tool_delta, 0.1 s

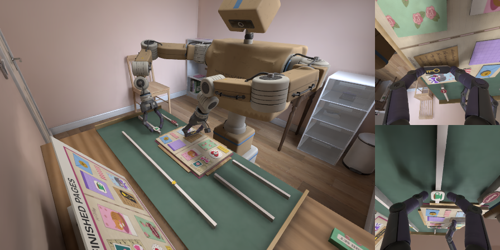R -159 489 771, 28 90 -32, 75 0 66, 38, tips 0 -27 146, 0 27 147. L 32 478 713, -22 91 36, -86 0 -51, 51, tips 0 34 146, 0 -33 146. Base. Camera 524, 1 52 85, 100 -2 0

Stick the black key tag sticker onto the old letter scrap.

R498499500500500500501t500500500i500500500 L502500499500500500485t500497500i500504499 B500500500
